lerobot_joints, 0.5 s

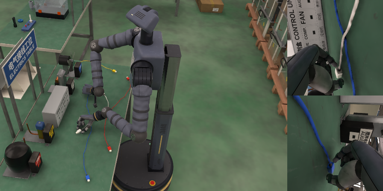R joints 68 13 -135 92 35 -101 99, 424 -223 16, -9 -76 -64, 99 -12 0, 18, tips 15 24 125, 16 70 126, 6 43 75, -10 40 66, -22 39 59. L joints -2 27 -49 105 -42 -55 13, 439 159 15, 52 56 -64, -73 68 0, 19, tips 15 -23 124, 15 -71 126, 6 -43 75, -10 -40 66, -21 -39 59. Torso joints 813. Base. Camera 158 1471 1481, -6 -75 -66, -100 2 7
{"right_j1.pos": 67.7, "right_j2.pos": 12.7, "right_j3.pos": -134.8, "right_j4.pos": 91.7, "right_j5.pos": 34.7, "right_j6.pos": -101.4, "right_j7.pos": 98.5, "right_grip.pos": 18, "right_thumb_x.pos": 15.1, "right_thumb_y.pos": 23.9, "right_thumb_z.pos": 124.7, "right_index_x.pos": 15.5, "right_index_y.pos": 69.7, "right_index_z.pos": 125.6, "right_middle_x.pos": 6.4, "right_middle_y.pos": 43.4, "right_middle_z.pos": 74.6, "right_ring_x.pos": -9.9, "right_ring_y.pos": 39.9, "right_ring_z.pos": 66.4, "right_little_x.pos": -21.7, "right_little_y.pos": 39.2, "right_little_z.pos": 59.3, "left_j1.pos": -2.3, "left_j2.pos": 26.8, "left_j3.pos": -49.2, "left_j4.pos": 104.7, "left_j5.pos": -41.7, "left_j6.pos": -55.0, "left_j7.pos": 13.0, "left_grip.pos": 20, "left_thumb_x.pos": 14.6, "left_thumb_y.pos": -22.9, "left_thumb_z.pos": 124.3, "left_index_x.pos": 14.9, "left_index_y.pos": -70.5, "left_index_z.pos": 125.7, "left_middle_x.pos": 6.0, "left_middle_y.pos": -43.4, "left_middle_z.pos": 74.5, "left_ring_x.pos": -9.8, "left_ring_y.pos": -40.1, "left_ring_z.pos": 65.8, "left_little_x.pos": -21.3, "left_little_y.pos": -39.1, "left_little_z.pos": 59.5, "t1.pos": 813.3, "forward.pos": 0.0, "left.pos": 0.0, "turn_left.pos": 0.0}

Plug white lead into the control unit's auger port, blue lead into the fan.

{"right_j1.pos": 67.5, "right_j2.pos": 12.5, "right_j3.pos": -134.8, "right_j4.pos": 91.0, "right_j5.pos": 34.6, "right_j6.pos": -101.1, "right_j7.pos": 98.4, "right_grip.pos": 0, "right_thumb_x.pos": 15.8, "right_thumb_y.pos": 40.4, "right_thumb_z.pos": 121.6, "right_index_x.pos": 16.3, "right_index_y.pos": 53.5, "right_index_z.pos": 122.7, "right_middle_x.pos": 6.4, "right_middle_y.pos": 43.5, "right_middle_z.pos": 72.6, "right_ring_x.pos": -9.9, "right_ring_y.pos": 39.9, "right_ring_z.pos": 64.4, "right_little_x.pos": -21.1, "right_little_y.pos": 39.2, "right_little_z.pos": 58.2, "left_j1.pos": -2.2, "left_j2.pos": 26.5, "left_j3.pos": -49.0, "left_j4.pos": 104.2, "left_j5.pos": -41.8, "left_j6.pos": -55.0, "left_j7.pos": 13.2, "left_grip.pos": 0, "left_thumb_x.pos": 15.1, "left_thumb_y.pos": -35.9, "left_thumb_z.pos": 123.2, "left_index_x.pos": 15.8, "left_index_y.pos": -56.3, "left_index_z.pos": 123.8, "left_middle_x.pos": 6.0, "left_middle_y.pos": -43.4, "left_middle_z.pos": 73.5, "left_ring_x.pos": -9.8, "left_ring_y.pos": -40.2, "left_ring_z.pos": 64.8, "left_little_x.pos": -21.1, "left_little_y.pos": -39.3, "left_little_z.pos": 59.5, "t1.pos": 813.3, "forward.pos": 0.0, "left.pos": 0.0, "turn_left.pos": 0.0}
